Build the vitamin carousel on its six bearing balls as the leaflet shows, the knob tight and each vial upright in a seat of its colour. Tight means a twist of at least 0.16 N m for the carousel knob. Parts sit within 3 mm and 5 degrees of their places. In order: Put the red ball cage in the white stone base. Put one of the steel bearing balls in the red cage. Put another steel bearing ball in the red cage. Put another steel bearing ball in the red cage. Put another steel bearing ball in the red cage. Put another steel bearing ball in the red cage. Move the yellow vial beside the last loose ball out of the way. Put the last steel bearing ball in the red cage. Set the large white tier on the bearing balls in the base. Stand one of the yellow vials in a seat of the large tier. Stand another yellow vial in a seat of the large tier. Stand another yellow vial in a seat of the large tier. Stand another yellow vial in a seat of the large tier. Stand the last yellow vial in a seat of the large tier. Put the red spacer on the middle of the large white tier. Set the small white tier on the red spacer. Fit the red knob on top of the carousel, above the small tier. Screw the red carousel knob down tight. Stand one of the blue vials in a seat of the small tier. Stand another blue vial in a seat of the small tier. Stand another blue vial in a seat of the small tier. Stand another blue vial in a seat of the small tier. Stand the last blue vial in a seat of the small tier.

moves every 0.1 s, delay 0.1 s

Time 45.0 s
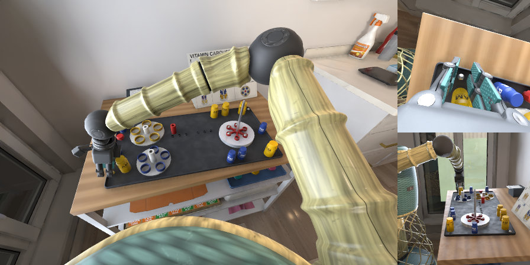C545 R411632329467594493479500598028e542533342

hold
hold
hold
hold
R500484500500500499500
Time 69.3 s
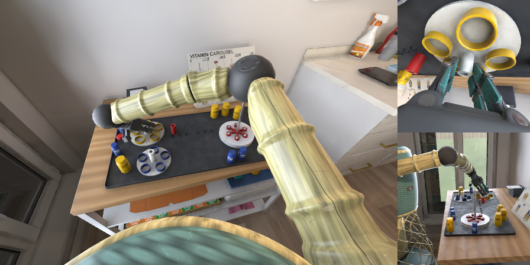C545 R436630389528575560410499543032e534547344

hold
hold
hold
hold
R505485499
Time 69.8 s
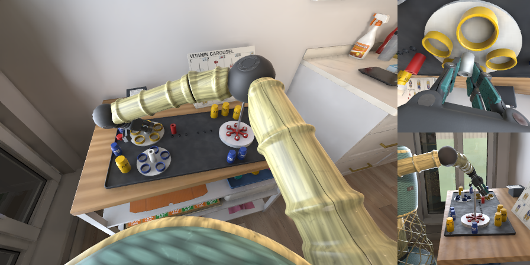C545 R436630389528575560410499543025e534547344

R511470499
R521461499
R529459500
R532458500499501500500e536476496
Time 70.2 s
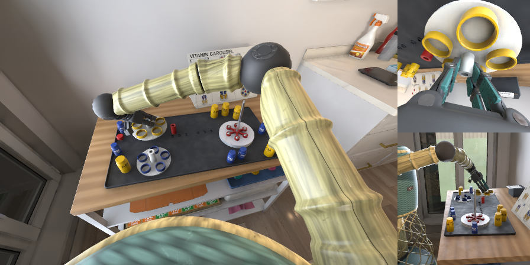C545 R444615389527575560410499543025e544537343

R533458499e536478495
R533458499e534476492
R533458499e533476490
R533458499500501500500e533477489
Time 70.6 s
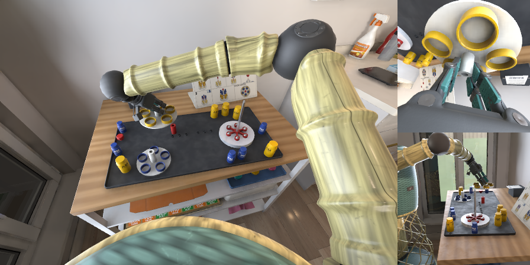C545 R459596389528576559410499543025e560527340

R533458500e532477488
R533459500500501499500e532479487
R534460499
R538464499500501500500
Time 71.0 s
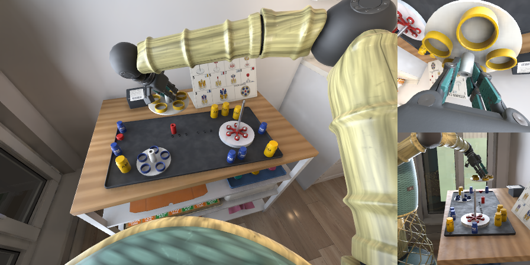C545 R472580389528575559410499544025e571519336

R542470499
R546480499500501499500e542493486
R549490499
R551498499
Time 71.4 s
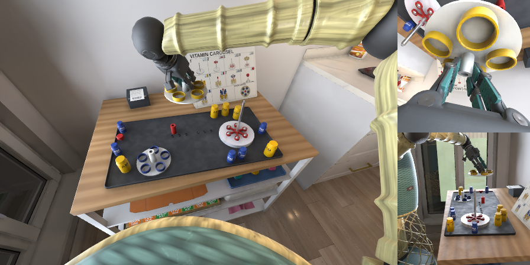C545 R491570388529575559410499545025e589514329

R552502499500501500500
R551505498e545509483
R551507498499501500500e545511482
R552508499e543511480
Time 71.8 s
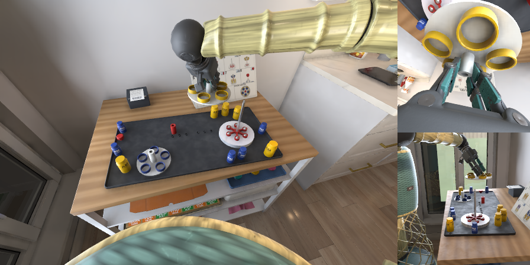C545 R514571388529575559411499545025e610515321

R551508499500501499500e541510478
R550509498e540510476
R548507498500501500500e538511476
R539506498
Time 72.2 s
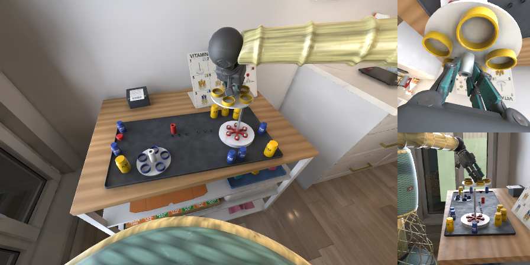C545 R537575388530575559411499546025e629520312

R528505499
R513502500
hold
hold
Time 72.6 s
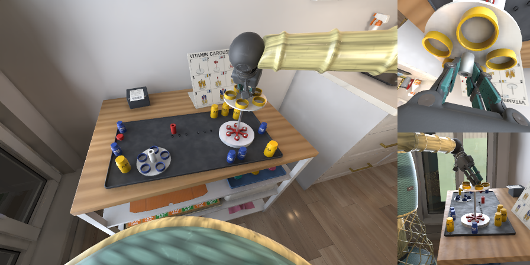C545 R547576388530575559411499546025e639523305

R500499500
hold
hold
hold
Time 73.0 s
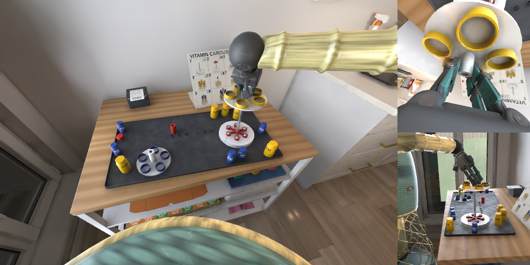C545 R547576388530575559412499547025e639523305

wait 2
R499502499
R499504499
R500505500
R500505500
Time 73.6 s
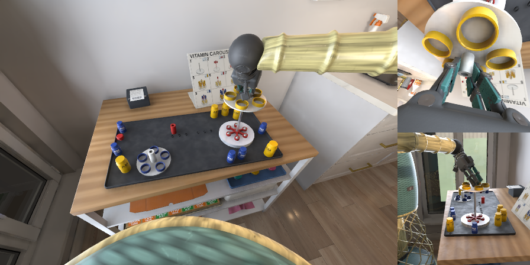C545 R547578388531575559412499547025e639524305

R500505500
R500505500
R499505499
R499505499
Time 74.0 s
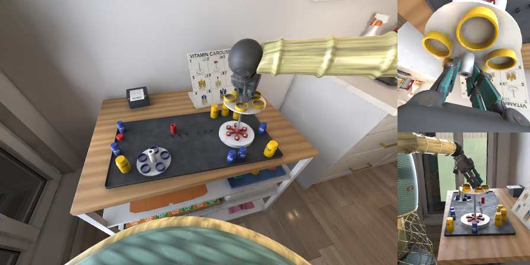C545 R547580388531575559412499547025e639524305

R499504500
R499505500
hold
hold
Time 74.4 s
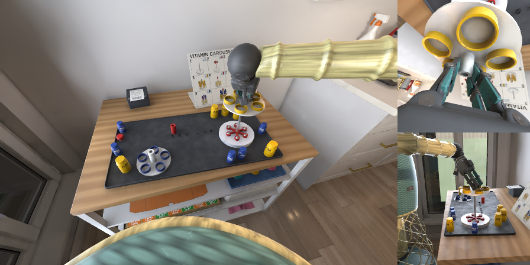C545 R547583388531575559412500547025e639525306

hold
R499513499e501510504
R499528499e502516507
R499536499e501518509
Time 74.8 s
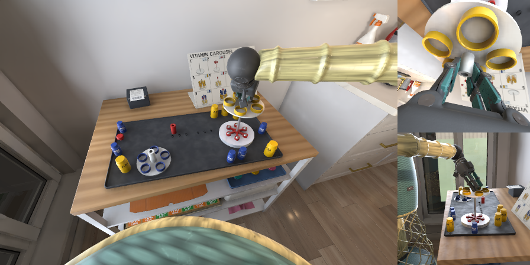C545 R547589388531575559412499547025e639529308

R499535499e500518509
R499537498e501519508
R499538498e498519509
R498537498e498519509
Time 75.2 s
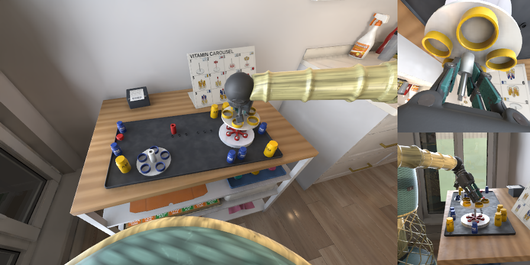C545 R547605388531575559412499547025e639537311

R498534498499500501500e499518508
R498527498e499514506
R498519498e498512505
R498514498
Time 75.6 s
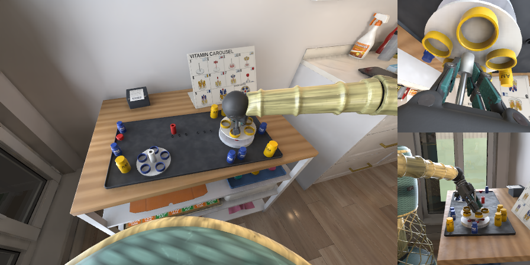C545 R547617388531575559412499547025e639542314

R498512498
R498507498
hold
hold
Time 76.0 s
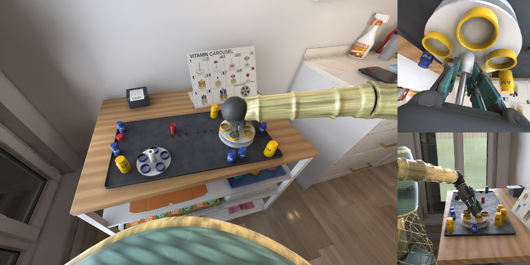C545 R547621388531575559412499547025e639545315

R499499499500500500500
hold
hold
hold
R499499500
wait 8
R500500500500500500510
R500500500500500500509
hold
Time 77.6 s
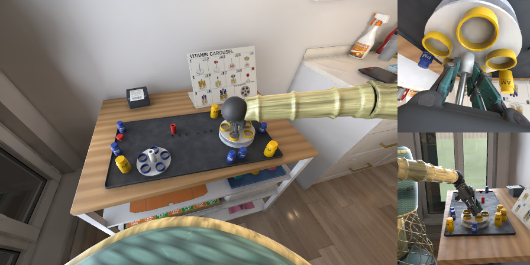C545 R547621388531575559412499547034e639545315

hold
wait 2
R494491489
R487482478499500500500
R481477471e493486501
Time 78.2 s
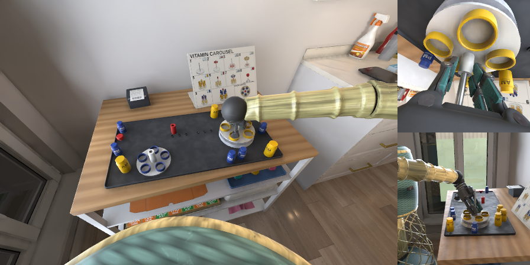C545 R545618385530575559412499547034e638542315

R476478471498501501500e491487504
R470487481494504505500e483493512
R465496495490506508500e478502518
R470501516488507509500e479510519
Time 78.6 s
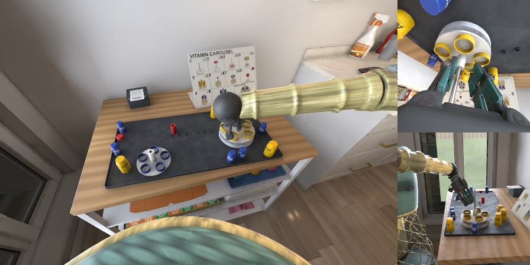C545 R534611375528580553413498550034e631540320

R481502532488507509500e484513516
R492502540488507509500e490514512
R502502543489506509500e496517508
R514502543490506509500e503518503
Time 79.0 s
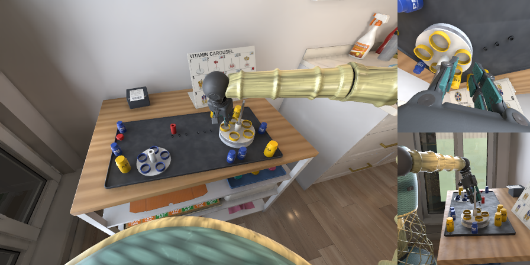C545 R527612386523590536419497558034e626544324

R523503541490506509512e505517501
R527502536490506509500e507516499
R529502531490506509500e508516498
R531501529490507509500e506515499
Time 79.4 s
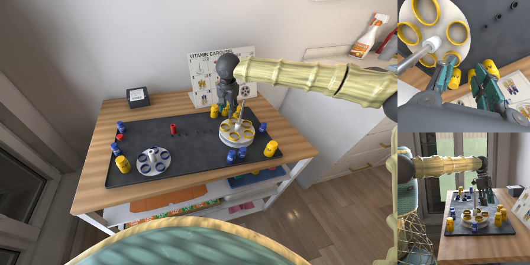C545 R537613406512598517426497567046e628553325

R533502529490507509500e504515500
R527502523492505507500
R519501516495503504500
R509499508498502502500
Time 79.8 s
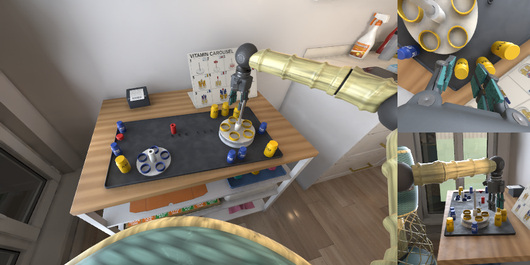C545 R549613416501600502432499573046e629557325

hold
R500500500
hold
hold
R501508501
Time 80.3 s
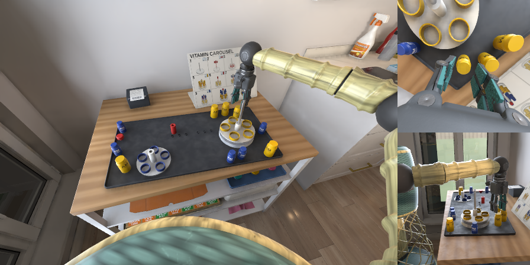C545 R551613419499600500433499575046e629558326

R501516502500499499500
R501518502
R500514501
R500507499
